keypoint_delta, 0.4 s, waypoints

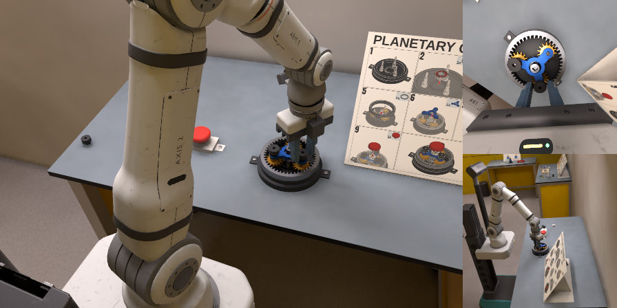R 111 631 639, 0 100 0, 87 0 49, 31. Camera 710, -5 70 71, 100 7 0

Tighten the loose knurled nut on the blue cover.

R500500500536499475465499525
